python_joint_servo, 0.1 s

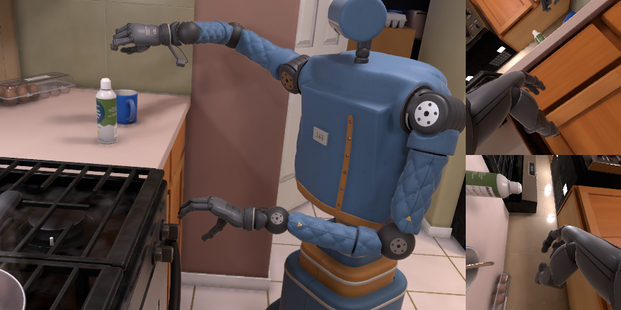R joints -10 105 32 117 28 -53 28, 605 -502 407, 56 -70 -45, 82 40 41, 11, tips 17 28 107, 26 66 109, 6 44 75, -13 40 66. L joints 23 7 -46 93 -23 -12 37, 549 -89 7, 60 -48 -64, -50 40 -76, 82, tips 17 3 123, 28 -95 125, 6 -96 125, -17 -96 121. Torso joints 251. Camera 1097 840 627, -54 -76 -36, -83 55 7
right.servo_j([-0.170, 1.829, 0.556, 2.035, 0.490, -0.928, 0.484])
right.gripper.move(0.011)
right.move_thumb(0.017, 0.028, 0.107)
right.move_index(0.026, 0.066, 0.109)
right.move_middle(0.006, 0.044, 0.075)
right.move_ring(-0.013, 0.040, 0.066)
left.servo_j([0.398, 0.125, -0.796, 1.627, -0.397, -0.215, 0.637])
left.gripper.move(0.082)
left.move_thumb(0.017, 0.003, 0.123)
left.move_index(0.028, -0.095, 0.125)
left.move_middle(0.006, -0.096, 0.125)
left.move_ring(-0.017, -0.096, 0.121)
torso.move(0.251)

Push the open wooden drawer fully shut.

finish()
